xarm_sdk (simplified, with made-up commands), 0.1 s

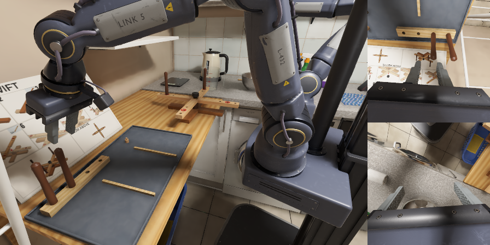R 240 -377 257, 0 0 -100, 72 70 0, 110. L 470 570 187, 42 11 -90, -26 97 0, 34. Base. Camera 30 700 401, 52 -72 -46, -81 -58 -1
right.set_servo_cartesian([240.0, -376.5, 256.7, -179.9, 0.2, 134.2])
right.set_gripper_position(850)
left.set_servo_cartesian([469.8, 569.9, 186.8, -180.0, 25.7, -164.9])
left.set_gripper_position(265)
base.move(0.0, 0.0, 0.0)

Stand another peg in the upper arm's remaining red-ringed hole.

right.set_servo_cartesian([240.0, -376.3, 256.8, -179.9, 0.2, 134.2])
left.set_servo_cartesian([465.7, 581.7, 165.9, -180.1, 25.7, -164.9])
base.move(0.0, -0.1, 0.0)
